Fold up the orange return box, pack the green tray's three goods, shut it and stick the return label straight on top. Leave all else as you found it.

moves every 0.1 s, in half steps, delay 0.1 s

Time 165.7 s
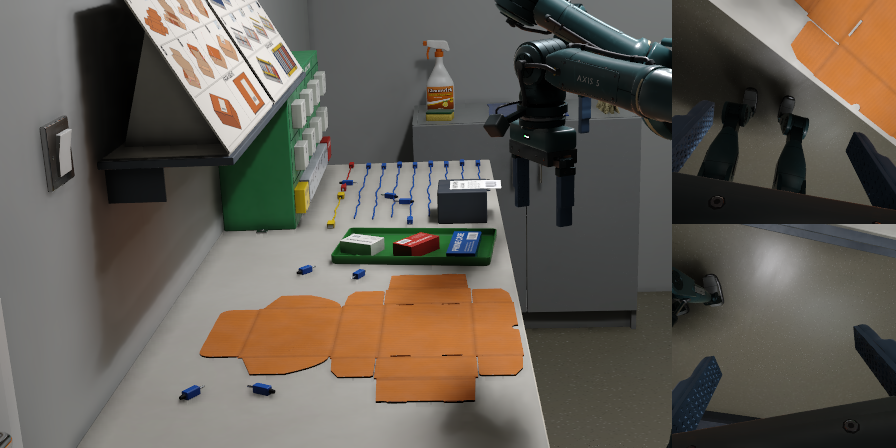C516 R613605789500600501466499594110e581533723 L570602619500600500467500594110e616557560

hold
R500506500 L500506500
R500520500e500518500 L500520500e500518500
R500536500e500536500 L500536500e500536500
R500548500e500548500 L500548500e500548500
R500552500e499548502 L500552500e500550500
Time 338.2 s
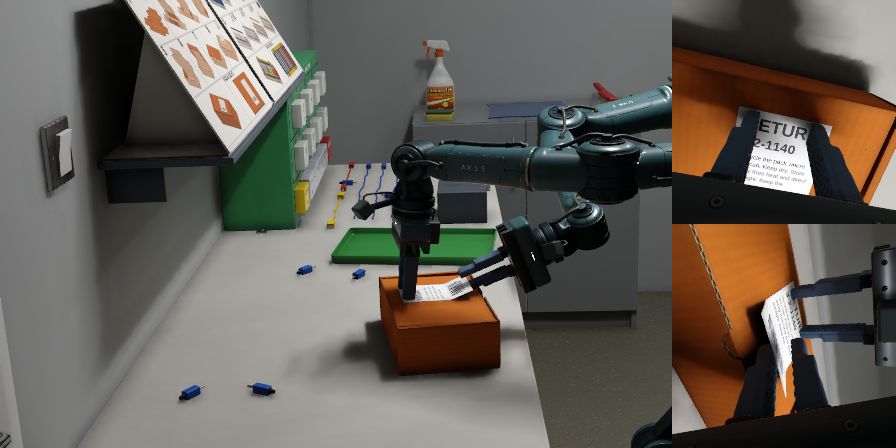C516 R545640659407535493465407497014e599596734 L522643658490599499492500600040e594588623

R539494510502500486513
R518492542501500488500
R494488577501500490517e487478579 L501508498
R480486598500500492500e489470594 L511494499
R479486594500500492518 L527480499e509480465
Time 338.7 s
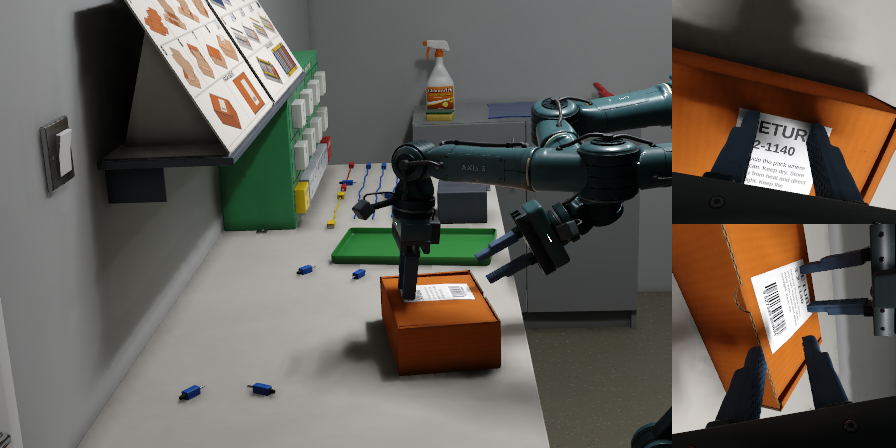C516 R553637665411545493455411496031e597593744 L522643658490599499492500600040e594588623

R481482580501500490500 L543480501
R480478567501502488520 L549494503
R477480556502500486500 L534518503
R474478551502500486520 L518524501
R476478551502500486500 L518504501
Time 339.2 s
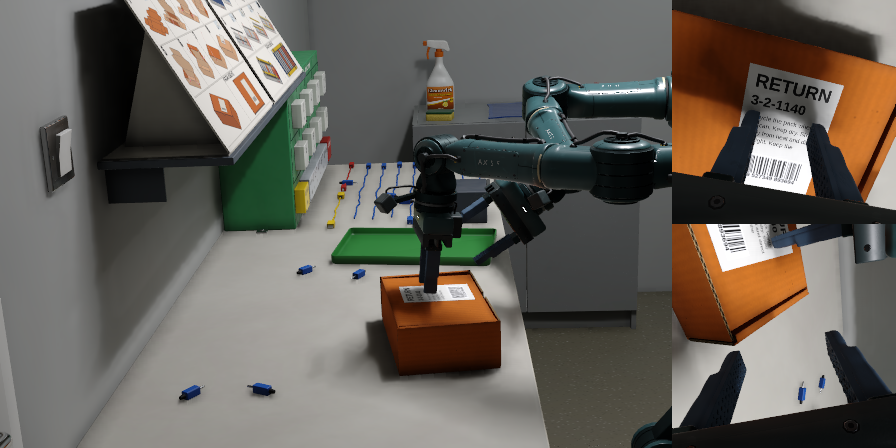C516 R547633686415553494447415496067e597586764 L531642658489599499492500600040e597586613

R478478552502500486519 L531480502
R478478552502500486500 L543482503
R476478551502502486519 L548498505
R476478551500502485500 L534518503
R479480546500500485500 L514526502
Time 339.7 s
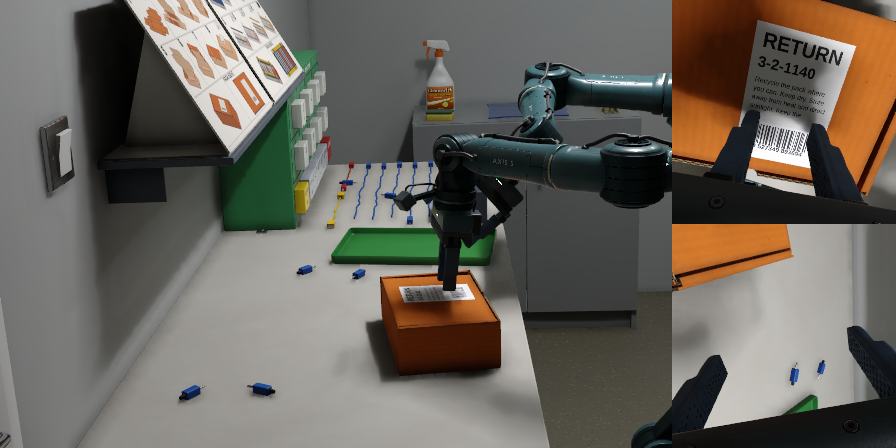C516 R540626701424564494436424495105e600581776 L540641659489599499492500600040e599586606

R485488531 L504522501
hold
hold
hold
hold
L501470498501500498509e502478499
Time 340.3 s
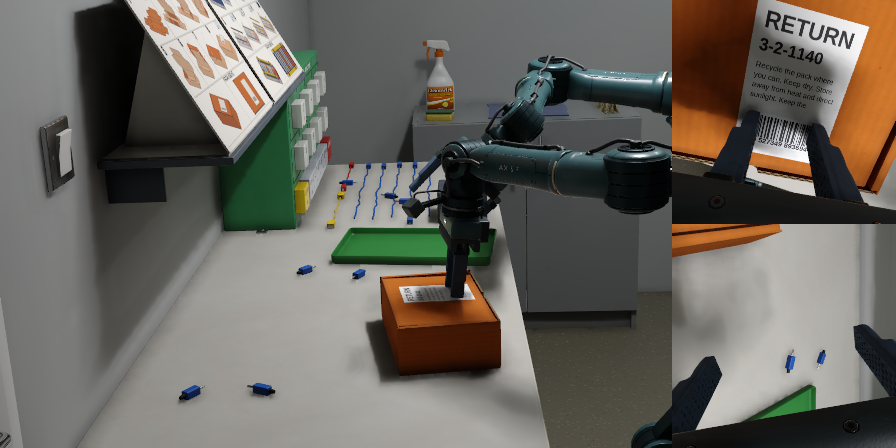C516 R538624707428569494431428495110e602579781 L542644659489599499492500600040e600587605

Re501492498 L504436493501500498524
R500498500 L513424466
L527442437500500500526
L533458416
L536462412500500500523
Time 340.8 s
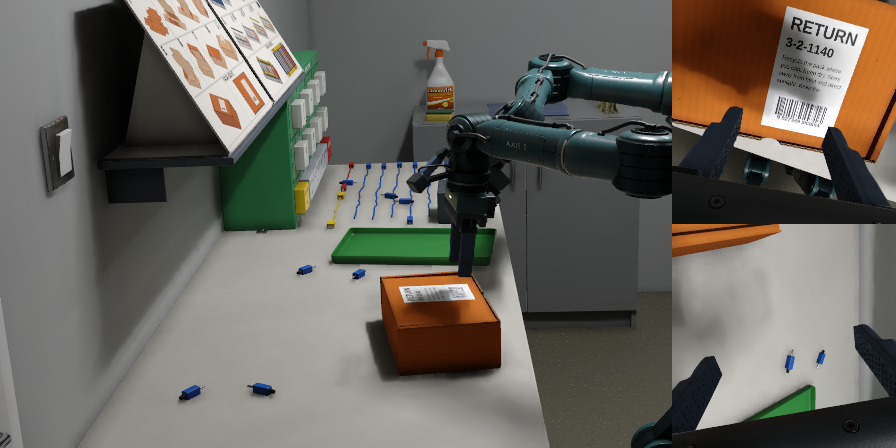C516 R538623707428569494431428495110e602578781 L545632652490599499492500600071e603580599

L539466411
L539468411500500500522
L537468410
L535470416
L523480446
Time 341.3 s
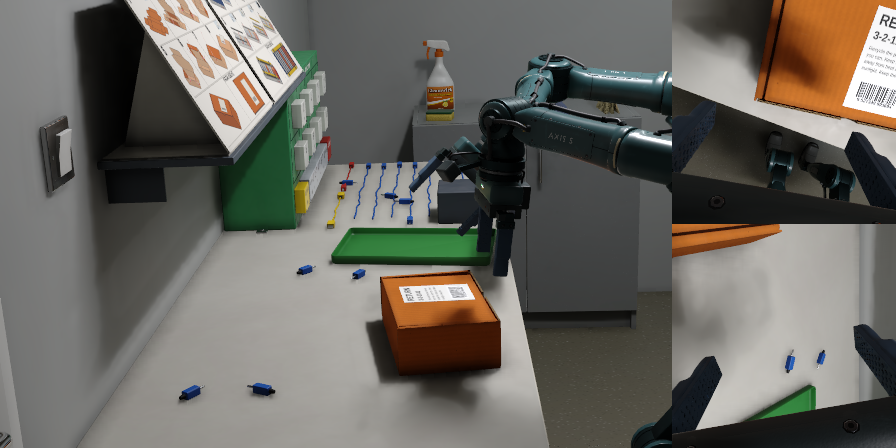C516 R537624707428569494431428495110e602578781 L553624632489599500492500600107e618579582

hold
hold
L498500501
hold
hold
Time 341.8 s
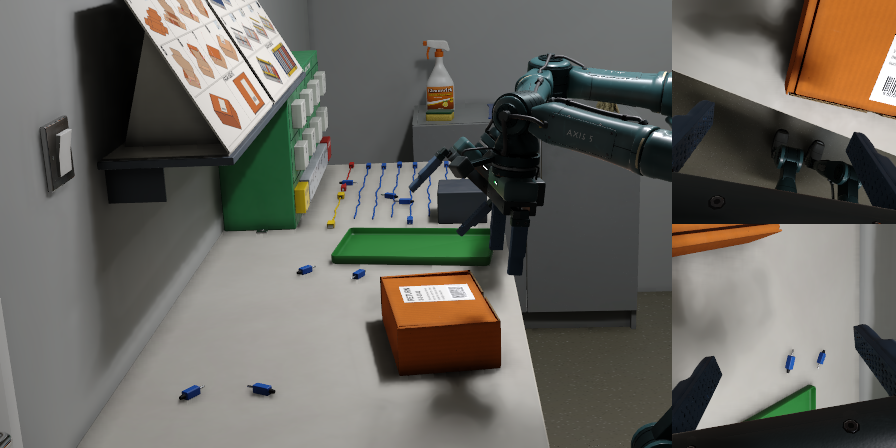C516 R537624707428569494431428495110e602578781 L557620623489599499492500600110e622579578

hold
L498498499
hold
hold
hold
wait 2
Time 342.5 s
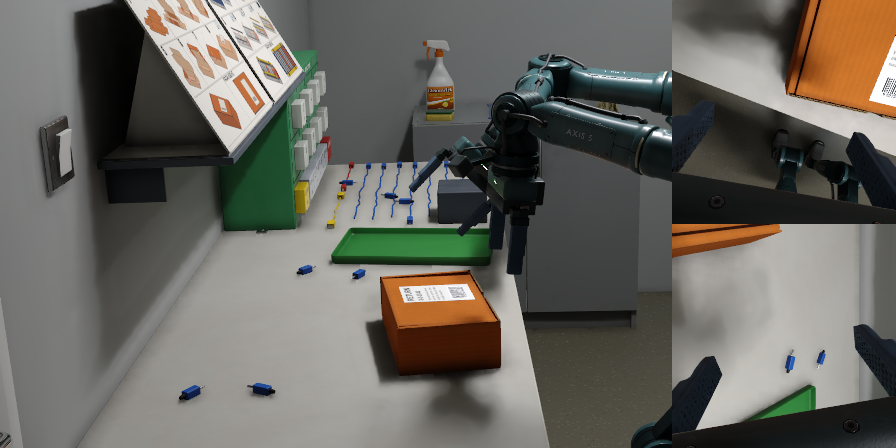C516 R537624707428569494431428495110e602578781 L557620623490599499492500600110e622579578

hold
hold
hold
hold
hold
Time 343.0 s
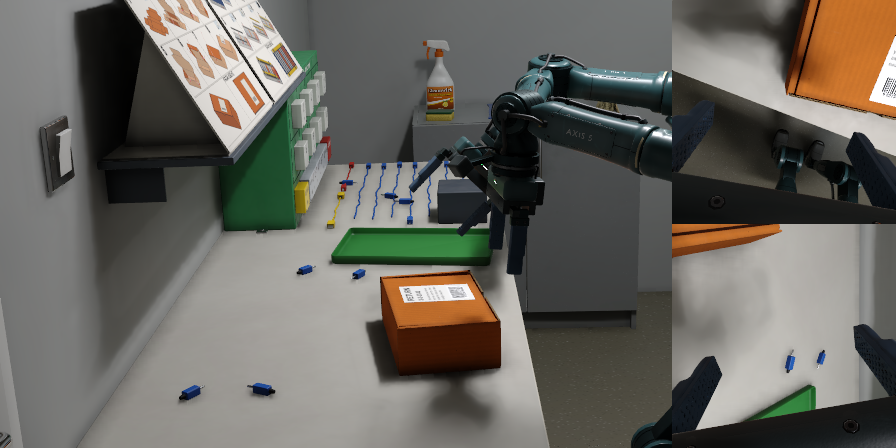C516 R537624707428569494431428495110e602578781 L557620623490599499492500600110e622579578

done
